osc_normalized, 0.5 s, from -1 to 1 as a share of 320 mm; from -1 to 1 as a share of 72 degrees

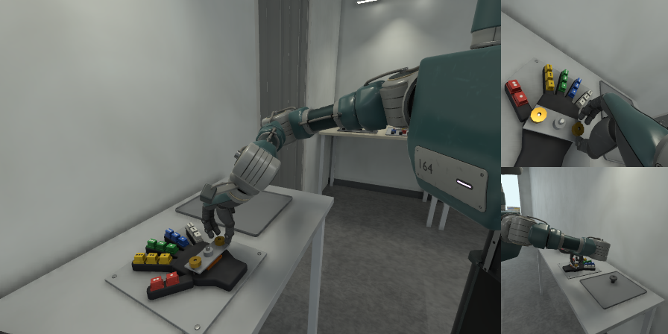R 475 -147 72, 3 -3 -100, 73 -68 4, 29, tips 11 23 124, 24 67 126, 5 65 124, -10 40 57, -22 41 52. Base. Camera 385 355 407, 2 -95 -31, -100 -1 -3

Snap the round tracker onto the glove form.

[0.032, -0.337, 0.024, 0.002, -0.003, -0.012, -0.12, 0.006, -0.033, 0.002, 0.000, 0.030, 0.001, 0.002, 0.038, 0.002, 0.000, 0.002, 0.015, -0.001, -0.001, 0.008, 0.000, 0.000, 0.000]
